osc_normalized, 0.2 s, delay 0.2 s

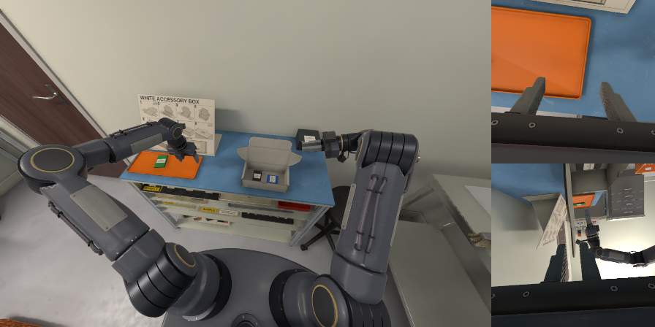R 578 -170 208, 3 95 -32, -100 3 0, 17. L 527 358 97, 17 1 -98, 3 -100 0, 73. Base. Head 8 50. Camera 50 11 702, 63 9 -77, 14 -99 0

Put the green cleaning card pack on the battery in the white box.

[0.000, 0.003, 0.000, 0.000, 0.000, 0.000, 0.69, 0.052, 0.315, -0.024, 0.004, 0.011, 0.072, -0.33, 0.000, 0.000, 0.000, 0.000, 0.000]
